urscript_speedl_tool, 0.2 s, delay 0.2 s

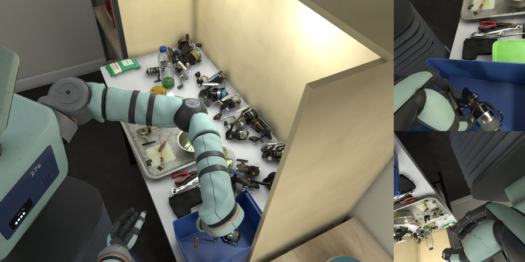R -135 678 340, 45 1 89, -69 64 34, 25, tips 13 20 105, 18 58 105, 3 58 106. L 62 785 349, 51 86 5, 83 -47 -28, 16, tips 13 -26 103, 13 -71 106, 6 -38 53. Camera 921, 0 75 66, 100 0 0

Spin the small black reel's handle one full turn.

speedl(in_tool([0.001, -0.001, -0.001, 0.00, 0.00, 0.00]), a=5) # right
rq_move(174) # right
set_thumb([0.000, 0.000, 0.000]) # right
set_index([0.000, 0.000, 0.000]) # right
set_middle([0.000, 0.000, 0.000]) # right
speedl(in_tool([-0.014, -0.045, 0.085, 0.00, 0.00, 0.00]), a=5) # left
rq_move(253) # left
set_thumb([0.000, 0.000, 0.000]) # left
set_index([0.000, 0.000, 0.000]) # left
set_middle([0.000, 0.000, 0.000]) # left
